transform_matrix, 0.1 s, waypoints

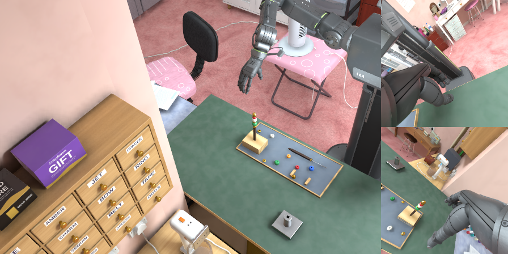R 456 -350 316, 0 0 -100, 100 0 0, 81, tips 13 -10 103, 18 89 104, 3 90 105, -11 90 102, -24 88 86. L 376 260 83, 0 -1 -100, 95 30 0, 23, tips 12 -22 105, 20 -57 106, 5 -57 105, -8 -34 55, -18 -33 50. Base. Camera 1351 380 1433, -39 -53 -76, -69 71 -14
right matrix: -0.001 1.000 -0.003 0.456 1.000 0.001 0.001 -0.350 0.001 -0.003 -1.000 0.316; gripper: 0.081; thumb: 0.013 -0.010 0.103; index: 0.018 0.089 0.104; middle: 0.003 0.090 0.105; ring: -0.011 0.090 0.102; little: -0.024 0.088 0.086
left matrix: -0.301 0.953 0.000 0.376 0.953 0.301 -0.005 0.260 -0.005 -0.002 -1.000 0.083; gripper: 0.023; thumb: 0.012 -0.022 0.105; index: 0.020 -0.057 0.106; middle: 0.005 -0.057 0.105; ring: -0.008 -0.034 0.055; little: -0.018 -0.033 0.050
base: 0.000 0.000 0.000

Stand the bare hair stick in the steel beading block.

right matrix: -0.001 1.000 -0.001 0.456 1.000 0.001 0.001 -0.351 0.001 -0.001 -1.000 0.316
left matrix: -0.282 0.959 -0.001 0.376 0.959 0.282 0.000 0.261 0.001 -0.001 -1.000 0.080; gripper: 0.022; ring: -0.009 -0.034 0.056
